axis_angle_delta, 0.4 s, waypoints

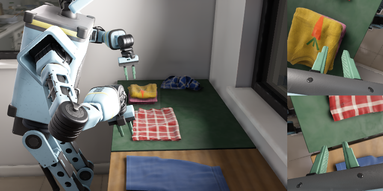R 308 -224 881, 23 22 -95, 97 -1 23, 31. L 330 300 950, 11 -12 -99, -99 -12 -10, 31. Base. Camera 324 -1400 1533, 4 92 -38, 100 -5 0

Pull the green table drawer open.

right position: 0.0 0.0 0.0
left position: -2.4 1.0 0.5; rotation: 0.24 0.61 -0.75 9.3
base: 0.0 0.0 0.0
